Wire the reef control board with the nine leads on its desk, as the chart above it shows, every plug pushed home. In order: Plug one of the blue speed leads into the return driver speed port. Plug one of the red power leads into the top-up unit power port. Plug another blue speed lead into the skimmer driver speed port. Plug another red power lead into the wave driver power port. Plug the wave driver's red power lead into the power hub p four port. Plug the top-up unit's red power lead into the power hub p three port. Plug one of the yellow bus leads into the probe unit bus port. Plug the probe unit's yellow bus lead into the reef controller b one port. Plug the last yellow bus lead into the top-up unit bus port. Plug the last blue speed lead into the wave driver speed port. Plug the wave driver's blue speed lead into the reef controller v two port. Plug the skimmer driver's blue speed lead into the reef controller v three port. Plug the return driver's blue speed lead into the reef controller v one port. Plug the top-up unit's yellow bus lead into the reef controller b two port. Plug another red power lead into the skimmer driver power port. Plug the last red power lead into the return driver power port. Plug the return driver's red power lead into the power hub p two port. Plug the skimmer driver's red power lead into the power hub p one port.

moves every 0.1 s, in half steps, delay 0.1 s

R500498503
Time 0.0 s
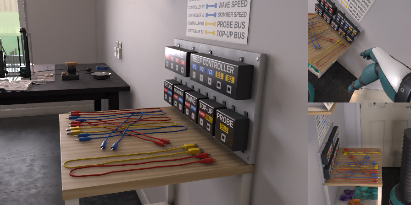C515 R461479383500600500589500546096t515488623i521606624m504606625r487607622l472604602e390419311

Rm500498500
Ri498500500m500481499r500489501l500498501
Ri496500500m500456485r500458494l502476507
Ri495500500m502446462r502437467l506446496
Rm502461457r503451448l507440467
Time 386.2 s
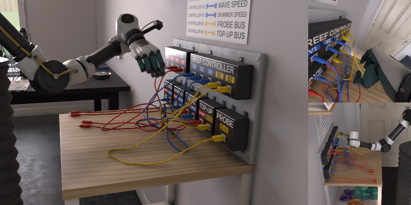C515 R506544488535593486529475408012t517528606i518567607m506543574r490540566l479539559e423542478

R492502493503494500500
R488508484504486502500
R481514474504478502500
R476518470505474504500
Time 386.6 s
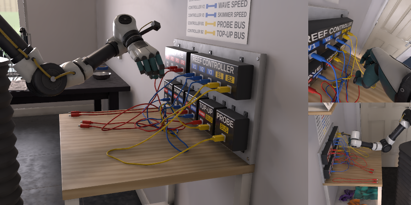C515 R505546486535593490535477409012t517528606i518567607m506543574r490540566l479539559e422544475

R473518470505472504500
R473514473504472505500
R476510480502476503500
R482506489501484502500
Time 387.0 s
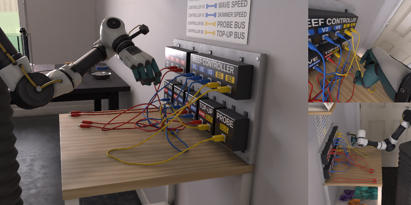C515 R500549481534594498550480416012t517528606i518567607m506543574r490540566l479539559e417549460

R490502497501492502500
hold
R498496501
hold
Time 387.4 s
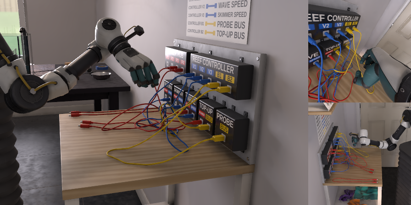C515 R498551480532595502557482420012t517528606i518567607m506543574r490540566l479539559e415550454

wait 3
R498486501e501488494
R498468501e499472496
R498450501e499456496
R496448501e499450496
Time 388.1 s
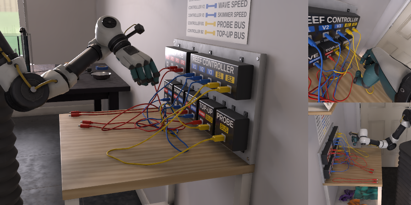C515 R498549479532595501557482420012t517528606i518567607m506543574r490540566l479539559e415548454

R496454501e498452494
R498466501e495462494
hold
R498496501
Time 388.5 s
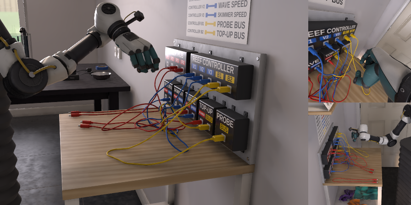C515 R498539479532595502557482420012t517528606i518567607m506543574r490540566l479539559e415538455

hold
hold
hold
hold
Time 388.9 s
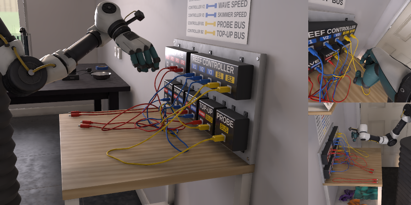C515 R498539479532595501557482420012t517528606i518567607m506543574r490540566l479539559e415538455

B502502501
B506510503
B512520505
B519531508
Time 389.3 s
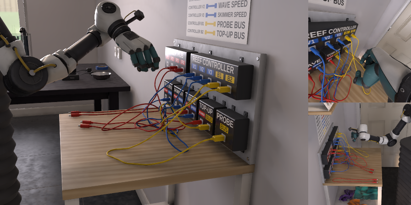C515 R498539482532595502557482420012t517528606i518567607m506543574r490540566l479539559e414538457

B525540510
B530548512
B533552514
B534556515
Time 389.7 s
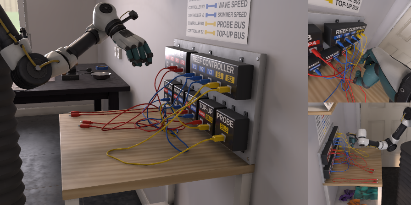C515 R492538509532595503560482422012t517528606i518567607m506543574r490540566l479539559e410538478

B534556515
B533554514
B531549513
B527544512
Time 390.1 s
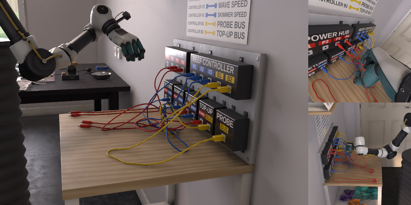C515 R484539542532595504563482425012t517528606i518567607m506543574r490540566l479539559e404538507

B522536510
B517527507
B510516504
hold
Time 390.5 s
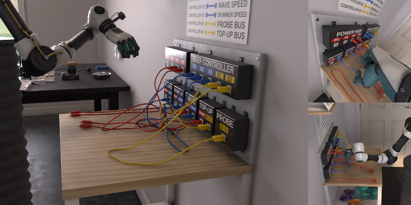C515 R478538562532595504565481426012t517528606i518567607m506543574r490540566l479539559e399538526

hold
hold
hold
hold
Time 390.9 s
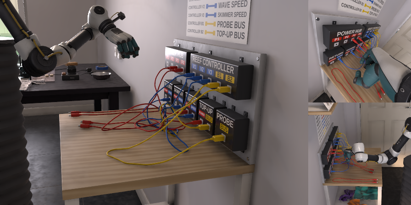C515 R479539561532595505565482426012t517528606i518567607m506543574r490540566l479539559e398538528

hold
hold
hold
hold
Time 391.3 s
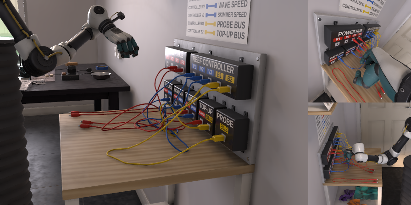C515 R478539562532595505565482426012t517528606i518567607m506543574r490540566l479539559e398538529

R501508502501492504500
R502522506500484510500
R503536510497474517500
R503548515499468523500
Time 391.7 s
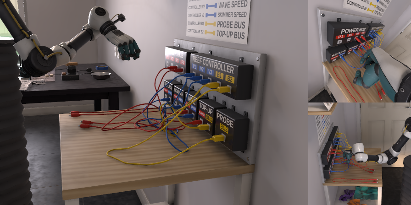C515 R479542563527596507571485431012t517528606i518567607m506543574r490540566l479539559e398538527

R502558516501460529500
R499566513504454532500
R494572512504450536500
R490574510505446541500
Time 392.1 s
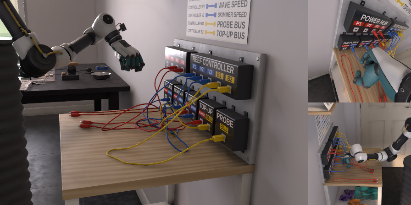C515 R479553566508599511587499451012t517528606i518567607m506543574r490540566l479539559e400536519

R486568508506442542500
R486558501509442543500
R484548492513442542500
R485536483518442541500
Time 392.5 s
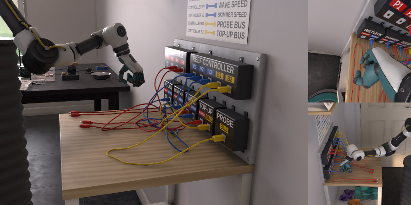C515 R475568567474596512595527488012t517528606i518567607m506543574r490540566l479539559e406531509

R483524473523442538500
R482514466529442536500
R480504455534442530500
R478496447540444525500
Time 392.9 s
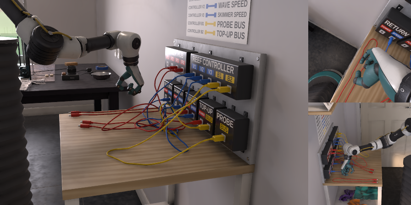C515 R471574561442581507578552536012t517528606i518567607m506543574r490540566l479539559e414521499

R474492434545446517500
R473490426547448510500
R470490415547452503500
R468494409545456497500
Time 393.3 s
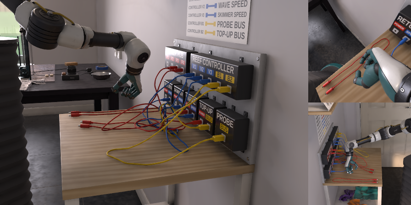C515 R465573547431573506551542575012t517528606i518567607m506543574r490540566l479539559e419508488

R466500403540460491500
R467504400537462486500
R467508400530466480500
R466512403523470478500
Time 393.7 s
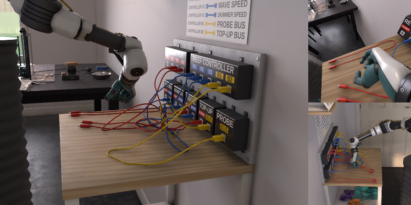C515 R459574528435576508530516594012t517528606i518567607m506543574r490540566l479539559e420496479

R466518409516472474500
R467522418513476473500
R474526440507482480500
R481528464502488486500
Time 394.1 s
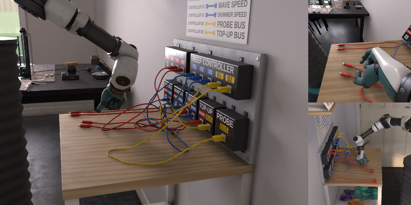C515 R454579512447584506515502599012t517528606i518567607m506543574r490540566l479539559e420486474

R488518487
hold
hold
hold
hold
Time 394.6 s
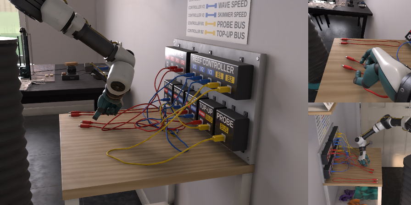C515 R452583507452587505510500600012t517528606i518567607m506543574r490540566l479539559e419488473

R498496501
R491500501506500498500
R475506503516500498500
R462512503525500497500
R458514503528500497500
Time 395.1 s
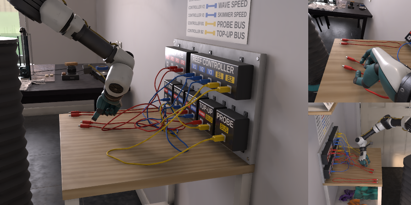C515 R452584507452588507510497599012t517528606i518567607m506543574r490540566l479539559e418489472

R462518503520500497500
R471526504512500499500
R481526504
R489522505
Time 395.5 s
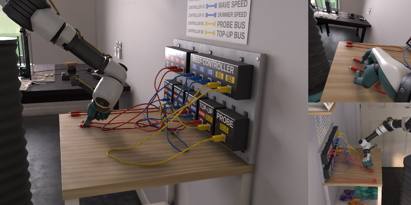C515 R444589508454586521510481598012t517528606i518567607m506543574r490540566l479539559e413495471

R495514504
R498510504
R497504500498498501500
R496498495498496501500
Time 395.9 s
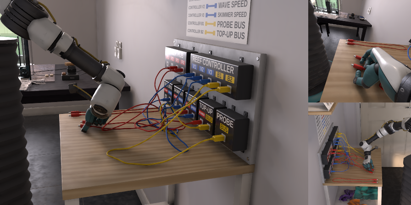C515 R442593508454586522510480598012t518528606i518567607m506543574r490540566l479539559e411500472

R497498492493494500500
R499502491484494499500t499499501
R499504491476492500500
R497502490474492502500
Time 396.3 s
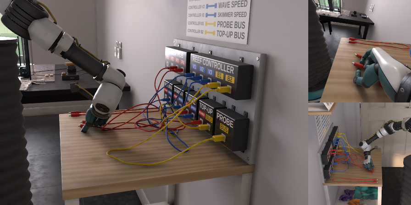C515 R442593507453587516506486599011t518529606i518567607m506543574r490540566l479539559e412499472

R498502494478496501500t499497501
R500500503488502501500
R498498507497504500500
R498498507t498497502
